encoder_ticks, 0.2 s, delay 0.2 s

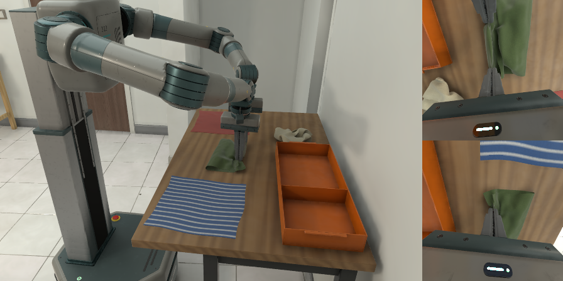R joints 81 25 -104 96 80 -70 -9, 591 -70 35, 0 7 -100, -99 13 1, 2. L joints 76 24 -96 94 -103 76 -19, 602 68 39, 0 -6 -100, -100 1 0, 2. Torso joints 773. Base. Camera 639 -1117 625, -13 88 -45, 99 14 -1
2970,2327,866,3143,2962,1256,1948,2,2916,2324,957,3118,878,2915,1829,2,773,0,0,2048

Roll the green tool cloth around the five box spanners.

2985,2338,869,3194,2944,1245,1990,0,2931,2339,960,3176,865,2926,1870,0,773,0,0,2048
